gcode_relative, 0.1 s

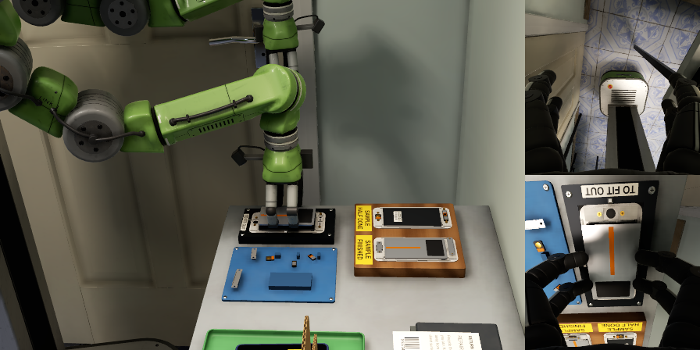R 495 -163 32, 0 0 -100, 22 98 0, 49, tips 18 -33 134, 18 32 134, -18 32 135, -18 -32 134. L 528 115 168, 0 0 -100, 0 -100 0, 126, tips 18 74 147, 18 -74 147, -18 -74 147, -18 74 147. Camera 406 -1282 780, 4 86 -51, 99 -9 -8

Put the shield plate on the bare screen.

T1 G91 G1 X1.1 Y0.1 Z-1.6 A0.3 B-0.3 C0.5 S33.9
